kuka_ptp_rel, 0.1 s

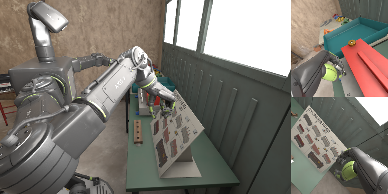R joints 103 80 -76 125 81 -84 44, 413 -325 1136, -1 0 -100, 100 1 -1, 25, tips 15 27 124, 24 67 126, 6 67 125, -10 40 66, -21 39 60. L joints 92 56 -106 73 53 -69 110, 608 496 953, 26 -4 -97, -26 -96 -3, 7, tips 16 -35 124, 24 -55 125, 6 -59 126, -10 -42 56, -22 -42 51. Torso joints 446. Base. Camera 204 -732 1403, 32 86 -40, 94 -34 3

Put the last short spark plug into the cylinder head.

R: GRIP(24.9)
L: PTP_REL {A1 -0.16, A2 0.00, A3 0.01, A4 0.03, A5 -0.14, A6 0.08, A7 0.40}
L: GRIP(0.0)
L: SET_thumb({thumb_x -0.1, thumb_y 0.9, thumb_z 0.5})
